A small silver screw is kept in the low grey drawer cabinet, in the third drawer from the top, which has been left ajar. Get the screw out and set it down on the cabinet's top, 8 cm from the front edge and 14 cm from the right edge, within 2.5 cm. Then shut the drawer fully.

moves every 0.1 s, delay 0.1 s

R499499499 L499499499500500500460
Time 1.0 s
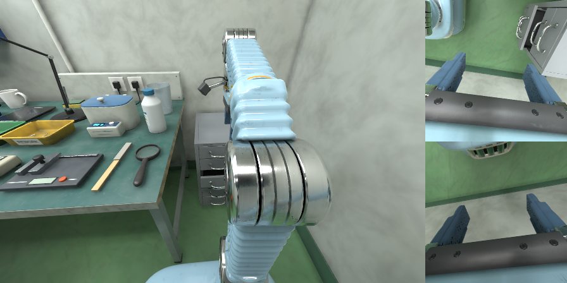C535 R587559241500600500492500600094e551537181 L517563353500600500492500600094e517535279

L500508502501500501460
L501523506501500501460
L502539511502500502460
L502549514503500503470e503500495
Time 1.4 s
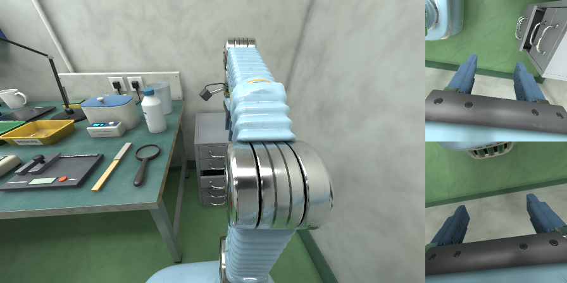C535 R587559241500600500492500600094e551537181 L517571355498600501492499600046e517535278

L502554515504500504500e504500497
L502556515504500504500e504500501
L502557516504500503500e503500506
L503557516504499503500
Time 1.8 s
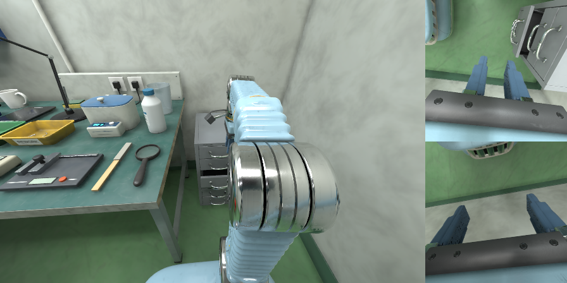C535 R587559241500600500492500600094e551537181 L518591361494600505492495600030e518535278

L503556516504499503500
L503557516504500504500
L503557516504500503500
L503556516504500503500
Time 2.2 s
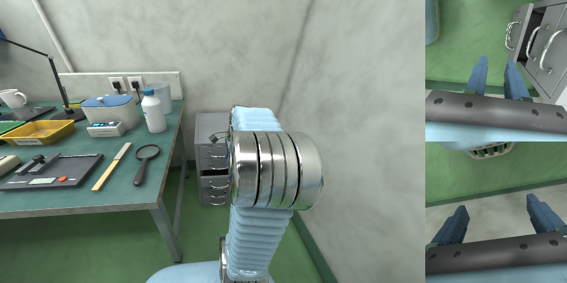C535 R587559241500600500492500600094e551537181 L519614367489599509492490599030e519535284

L503556516504500503500e506503533
L502557516504500504500e507506538
L501556516504499504500
L499557516504500503500
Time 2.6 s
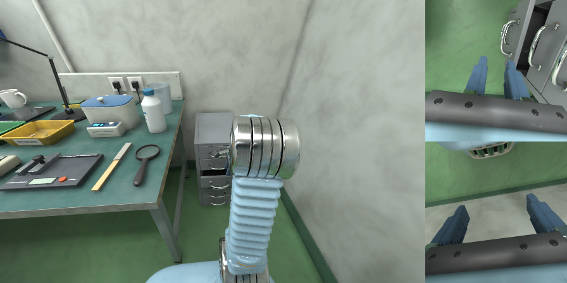C535 R587559241500600500492500600094e551537181 L520637373484598513492486599030e521536297

L495557516503500502500
L492556516
L489555515
L488553514
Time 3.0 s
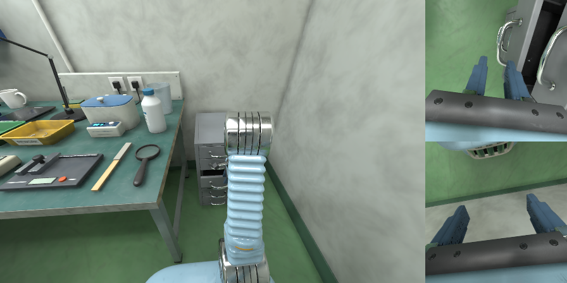C535 R587559241500600500492500600094e551537181 L518659380481597515493483598030e520542315

L488548512
L490541510
L491534507
L493528506
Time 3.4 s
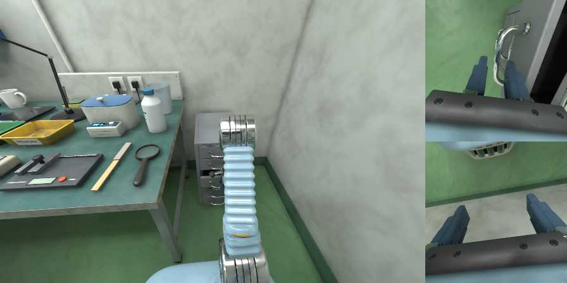C535 R587559241500600500492500600094e551537180 L514678384481597515493483598030e518551332

L495519504
L497508502
hold
hold
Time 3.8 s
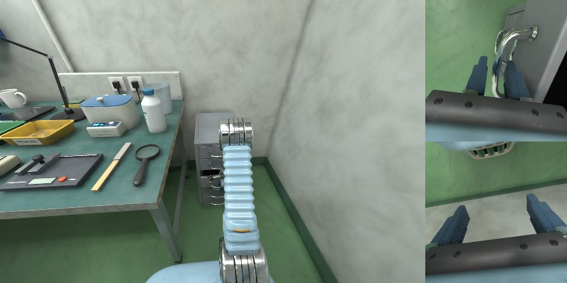C535 R587559241500600500492500600094e551537180 L513685385481597516493483598030e518557339

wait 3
L499497500
hold
hold
L500498499
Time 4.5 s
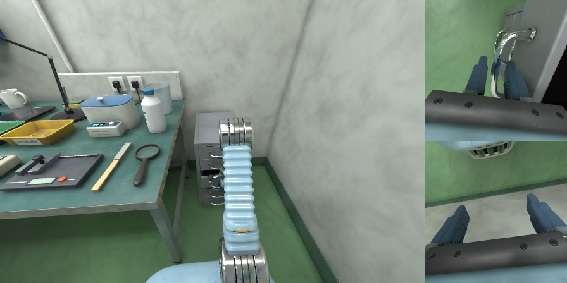C535 R587559241500600500492500600094e551537180 L512684385481597516493483598030e518557339

hold
L500498499500500500478
hold
hold
hold
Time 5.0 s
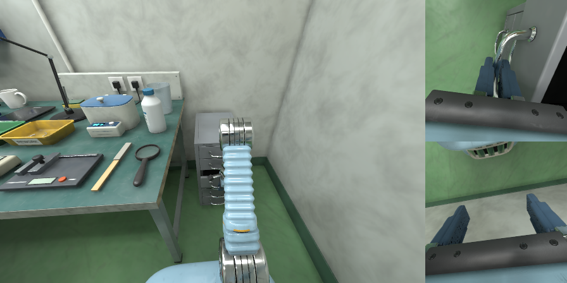C535 R587559241500600500492500600094e551537180 L513684385481597516492483598014e518557339

hold
L500498491499501500500
L501499478496501499500
L502499464493501499500
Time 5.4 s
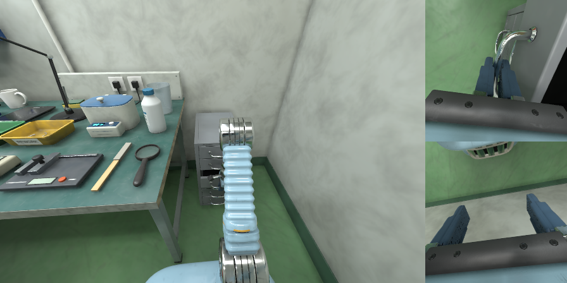C536 R587559241500600500492500600094e551537180 L513684383482597515492483598013e518556338

L503499456491501500500
L503499454490501501500
L503499453490502501500
L503500454490502500500
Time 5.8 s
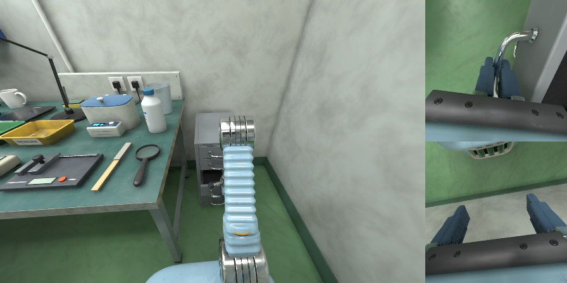C535 R587559241500600500492500600094e551537180 L514684367483598505491493599014e518553334

L503500454490502500500
L503500454490501500500
L503500455490502500500
L503500460491502500500
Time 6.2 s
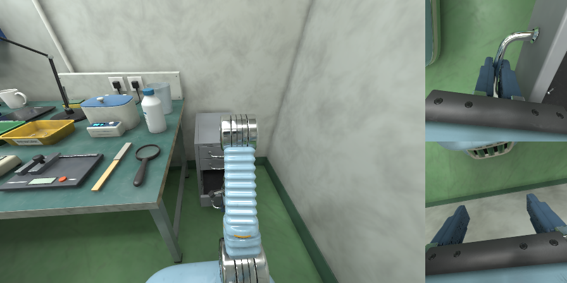C535 R587559241500600500492500600094e551537181 L515684350484599493491505599014e518550331

L502500468493502500500
L502500480495502501500
L501500490
hold
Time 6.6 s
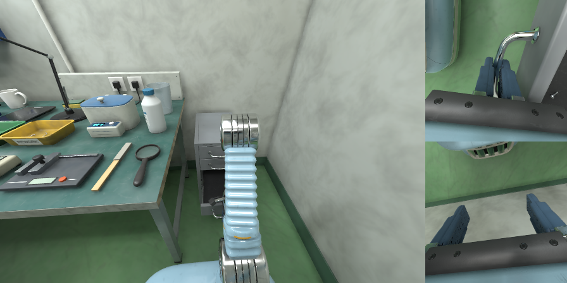C535 R587559241500600500492500600094e551537181 L516684339484598486491513599014e519549329

hold
L500499500500500500500
hold
hold
hold
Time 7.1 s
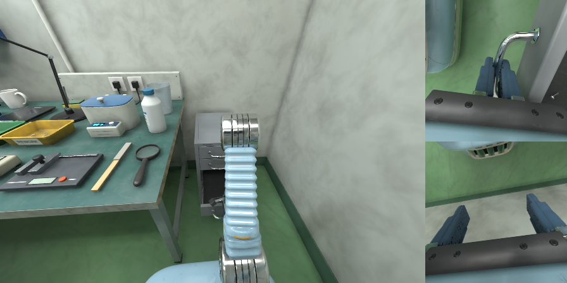C535 R587559241500600500492500600094e551537181 L516684339484598486490513599013e519549329

hold
L500498500500500500500
hold
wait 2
L500498500500501500510
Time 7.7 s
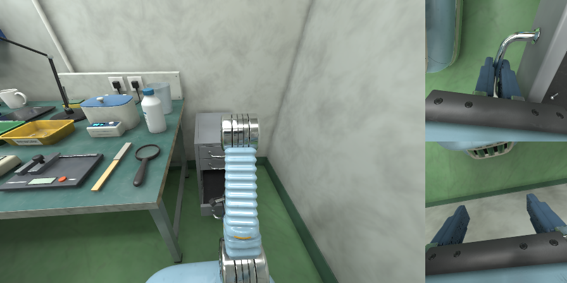C535 R587559241500600500492500600094e551537181 L516684339484598485490513599013e519549329

L500498500500501500509
hold
hold
L500495501500502499500
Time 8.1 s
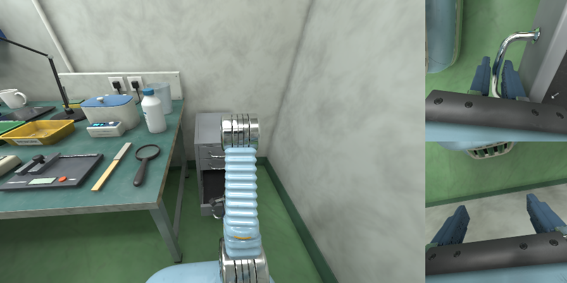C535 R587559241500600500492500600094e551537181 L516684339484598485490513599022e519549329

L501480502500504498500
L502464505501507497500
L501450507503510496500
L503450513504513494500
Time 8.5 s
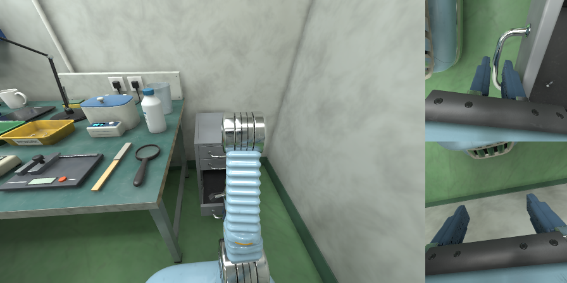C535 R587559241500600500492500600094e551537181 L517675340485598487497513599022e519545321

L508464530505515492500
L514482546504516491500
L516496555504515492500
L516500553504513493500
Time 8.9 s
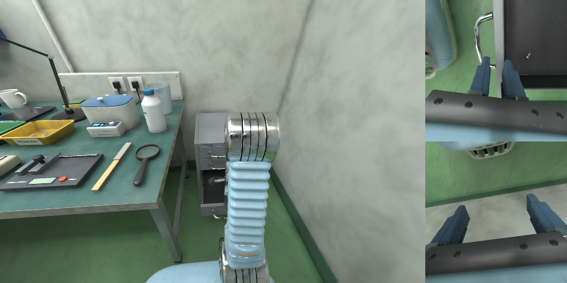C535 R587559241500600500492500600094e551537181 L520664353494600495518506598022e520539309

L513501543504510495500
L509500530503508496500
L504499516
hold
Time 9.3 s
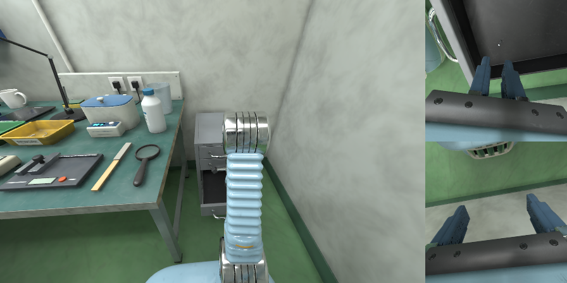C535 R587559241500600500492500600094e551537181 L525664368500600499531501595022e519543318

hold
hold
L500513499500502500500
L500529500500505500500
L500540500500507500500
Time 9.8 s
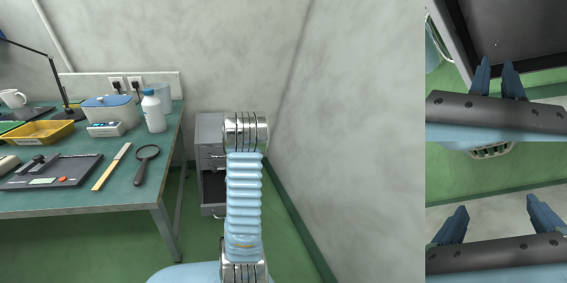C535 R587559241500600500492500600094e551537181 L525666369500600500532500595022e519544320

L500539499501507500500
L500533499501505500500
L500526499
L500518500500501500500
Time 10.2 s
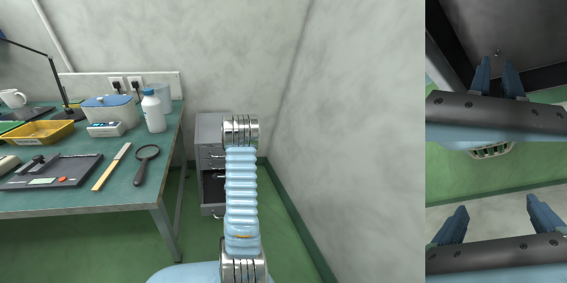C535 R587559241500600500492500600094e551537180 L525683369500600500541500591022e520553334

L499513499
L499510500
L499508499
L500504500
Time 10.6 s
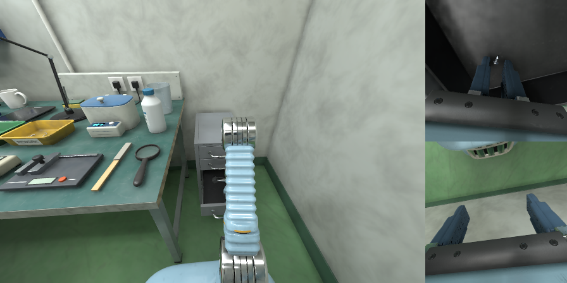C535 R587559241500600500492500600094e551537180 L525688369500600500541500591022e520556338

hold
hold
hold
L500498499500500499478
hold
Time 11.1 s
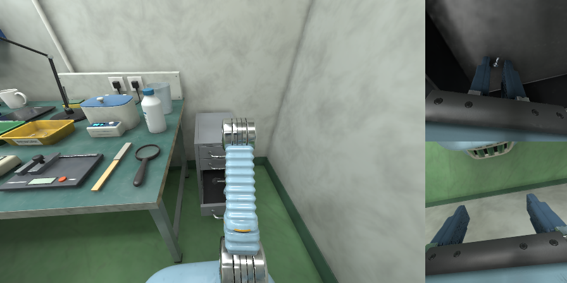C535 R587559241500600500492500600094e551537180 L525690369500600500541500591022e520557339

hold
hold
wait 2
L499490500
L499474500
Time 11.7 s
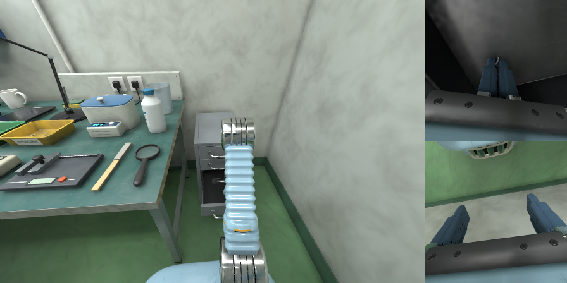C535 R587559241500600500492500600094e551537180 L525690369501600500541500591007e520557339

L500458500
L500448500
L500450500
L500458500500500500500
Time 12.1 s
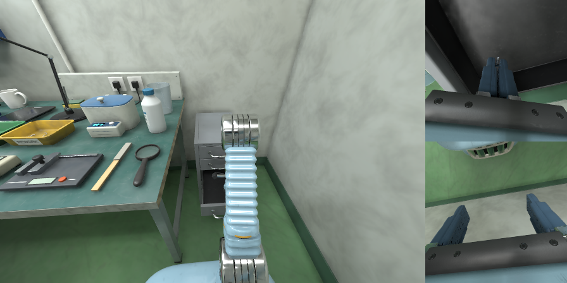C535 R587559241500600500492500600094e551537181 L525673369500600500541500591007e519546324

L500473499
hold
hold
L499498500
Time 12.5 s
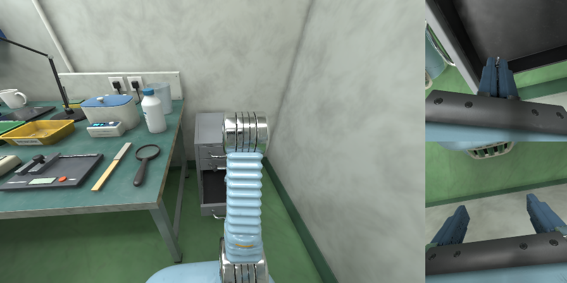C535 R587559241500600500492500600094e551537181 L525665369500600500541500591007e519543319

hold
L499496501500499500500
L498485504500495500500
L497471509501490500500
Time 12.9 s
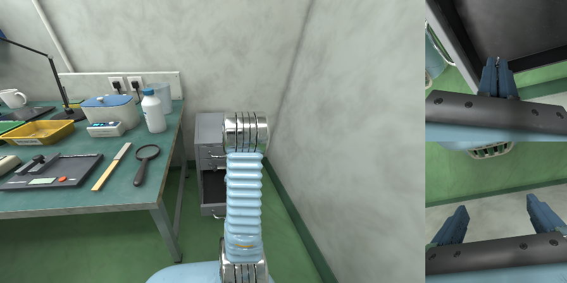C535 R587559241500600500492500600094e551537181 L525664369500600500540500592007e519543318

L495458513501484500500
L495452515500481500500
L494448517500480499500
L494446517501480499500
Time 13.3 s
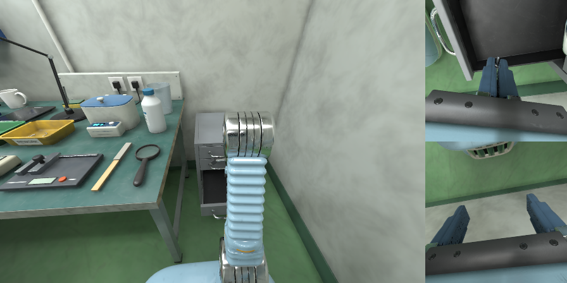C535 R587559241500600500492500600094e551537181 L524651374500600501523499597007e519540312

L493447517501480499500
L494447517500479500500e504497492
L494449518500479500500
L493450519501479500500
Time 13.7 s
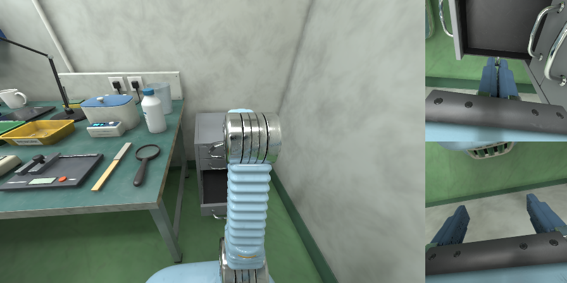C535 R587559241500600500492500600094e551537181 L522630380501600502496498600007e519538306

L493456522501480499500
L492461527501479499500
L492469532500480499500
L491476536500480499500
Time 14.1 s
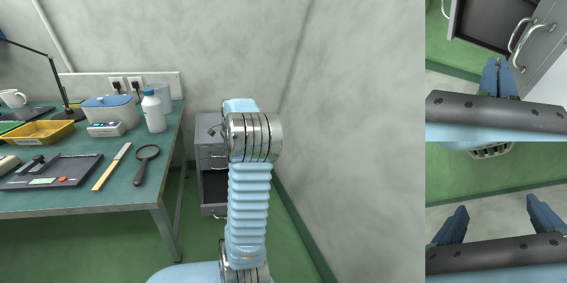C535 R587559241500600500492500600094e551537181 L519611391501600503465497594007e519540311

L491483541501479500500
L490490545501479500500
L489496549501480500500
L488500552501480499500
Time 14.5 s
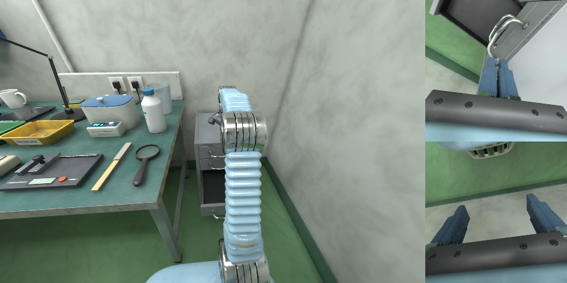C535 R587559241500600500492500600094e551537180 L516605404500600503443497582007e518545322

L489502553502480499500
L490504550502481500500
L492510538500486500500
L495517524498491500500
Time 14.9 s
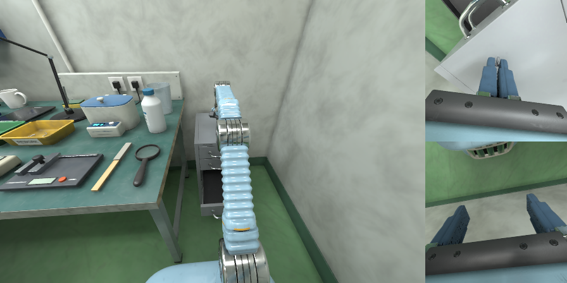C536 R587559241500600500492500600094e551537180 L511606424500600504424497565007e516561343

L498519511497495500500
L499518504497498500500
L499513500
L499510499
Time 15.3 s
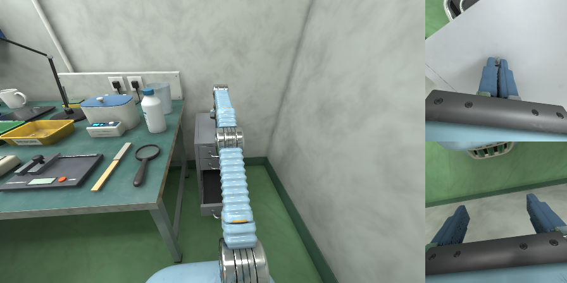C536 R587559241500600500492500600094e551537180 L510612430500600501418499558007e516573352

L499504499
hold
hold
hold
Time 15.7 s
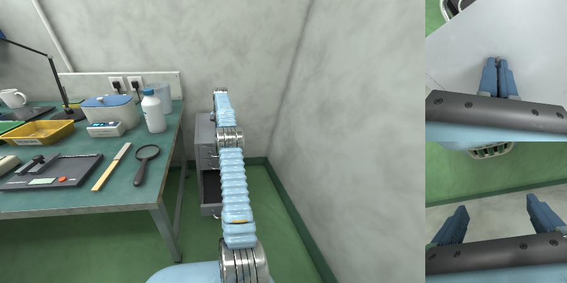C536 R587559241500600500492500600094e551537180 L510615431500600500419500558007e516572352

L500498499500500500517
hold
hold
hold
hold
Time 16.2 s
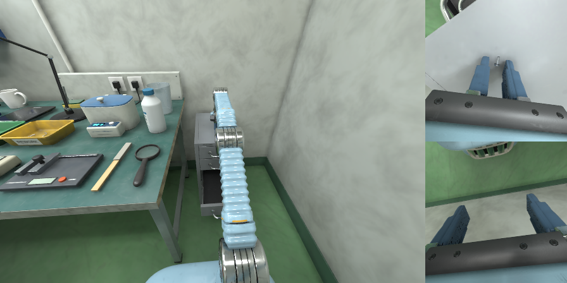C536 R587559241500600500492500600094e551537180 L510615431500600500419499558024e516572352

hold
L499493499
L499484498501500500500
L500476496503500500500
L500473495504500500500
L500478495504500500500
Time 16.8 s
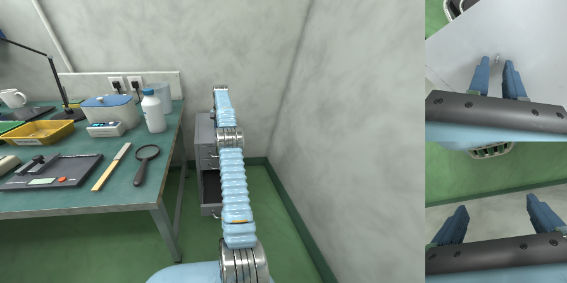C536 R587559241500600500492500600094e551537180 L510610430499600503419498558024e516570351

L500488497
L500495498
hold
L499498499
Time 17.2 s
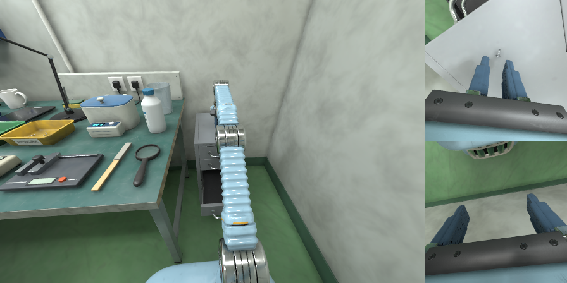C536 R587559241500600500492500600094e551537180 L511606429499600505419497558024e516568349

hold
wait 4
L500498484501497500500
L501499468501493499500
L501497451502490499500
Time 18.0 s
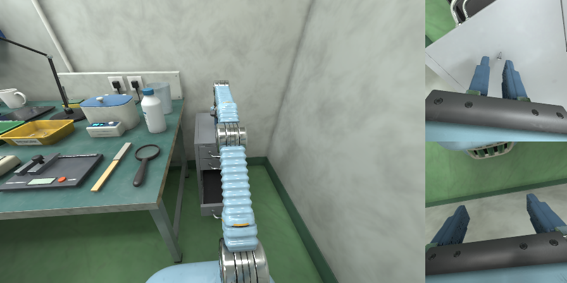C536 R587559241500600500492500600094e551537180 L511606426499600506417496556024e516565346

L502499444502488499500
L503501438502486499500
L502504437502486499500
L502511438500487500500
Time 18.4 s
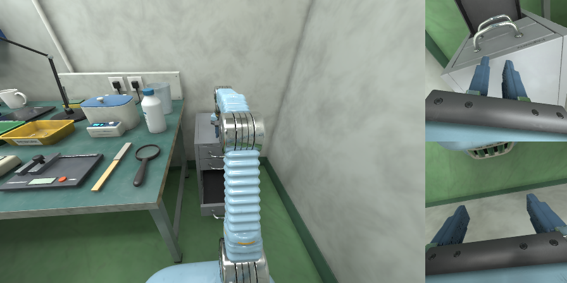C535 R587559241500600500492500600094e551537180 L512607401499600510408495539024e518542316

L502518440498487501500e508483451
L503527443495489503500e510489463
L502534446492490504500
L502539450490492505500
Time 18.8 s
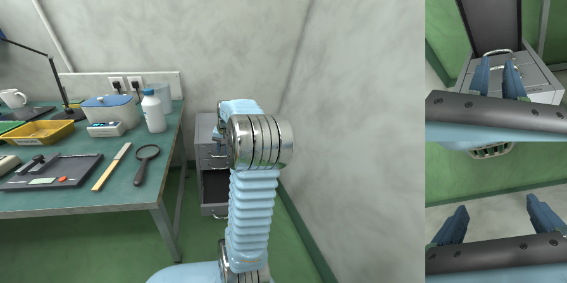C535 R587559241500600500492500600094e551537181 L513615382496600507403494526024e520537302

L502542452490492505500
L502542453491492505500
L502542454492492504500
L502542454492492504500
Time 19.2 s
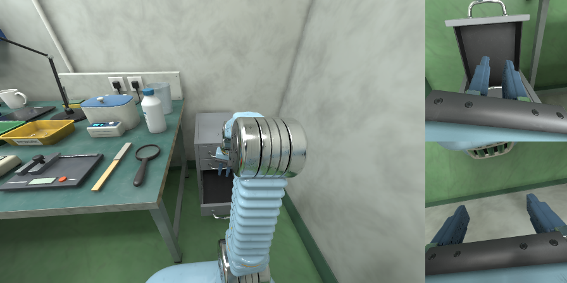C535 R587559241500600500492500600094e551537181 L514634361488599492402490514024e522536296

L502542454491492505500
L502542454491492505500
L503542455491492505500
L503544456492492504500
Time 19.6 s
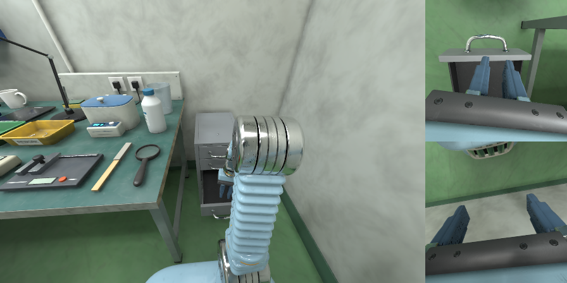C535 R587559241500600500492500600094e551537181 L515652343483596479401484505024e522537301

L502545460492492504500
L501549470494494503500
L501552482
L501545493
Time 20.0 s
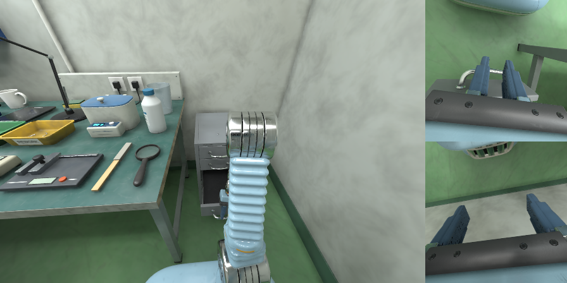C535 R587559241500600500492500600094e551537181 L516672331481593470402480498024e520543318

L501533498
L500519503
L499510507502500500500
L499505511504500500500
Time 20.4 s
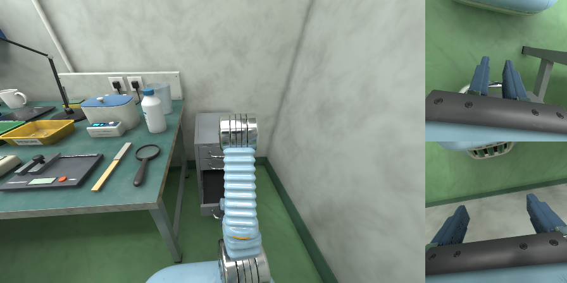C535 R587559241500600500492500600094e551537180 L516682332481594470402480498024e518550330

L499502514505500500500e496502503
L498502523509500500500
L497503534514500501500
L496505543518500501500
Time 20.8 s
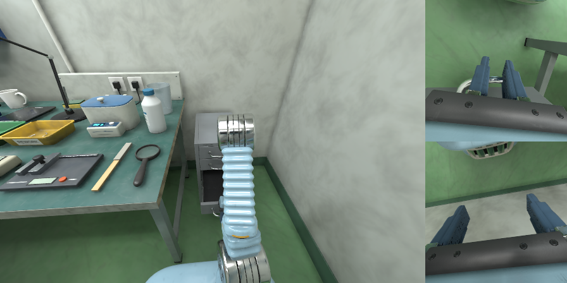C535 R587559241500600500492500600094e551537181 L516683338481596478402480496024e517550331

L495505548520500502500
L495504551521500502500
L496503551521501502500
L496502551521501501500
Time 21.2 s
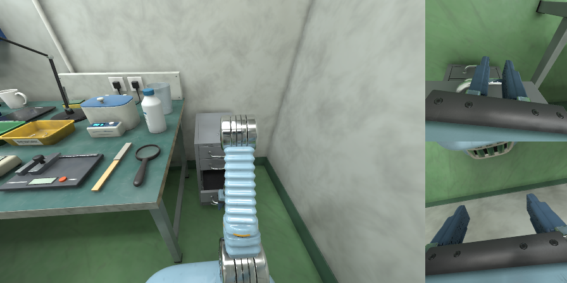C535 R587559241500600500492500600094e551537181 L514686357478597504403479491024e519551332

L496502552521500501500e501510512
L496501552521500501500e496513515
L496500553522500501500
L497499549521500501500
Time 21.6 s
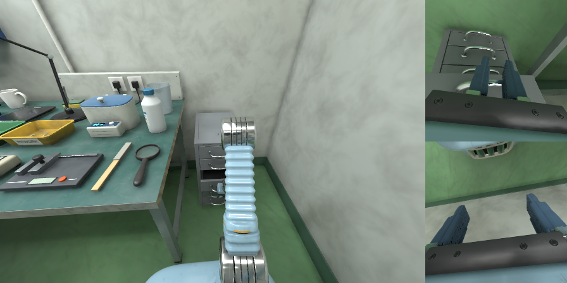C535 R587559241500600500492500600094e551537181 L512687377476592530403480486024e520555337

L498499544519500501500
L499498532513500501500
L499498522508500500500
L499498514504500500500
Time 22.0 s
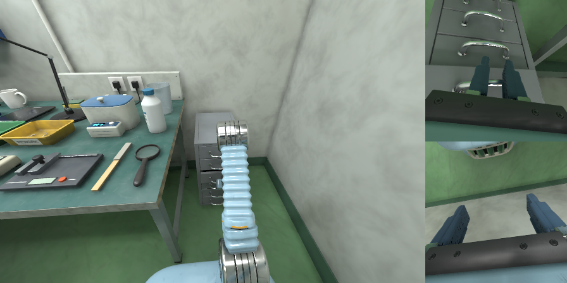C536 R587559241500600500492500600094e551537180 L511688392475583549403482481025e517561343

L499498512
L499498510
L499498508
L499498506
